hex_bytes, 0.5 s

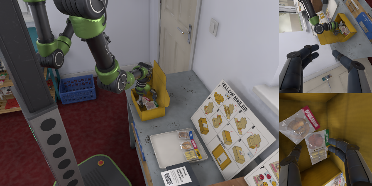R 50 922 1064, 46 88 14, 84 -48 27, 71, tips 0 -73 146, 12 15 146, -12 14 146. L -214 621 1225, 80 42 -43, -29 90 33, 34, tips 0 26 145, 12 -25 147, -12 -25 147. Base. Camera 977, -2 63 77, 100 3 0

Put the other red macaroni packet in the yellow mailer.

80192C4F389F80B8066D58007F48038008008008008008007FB803800800800800BA5800800800800800800800800800800800800
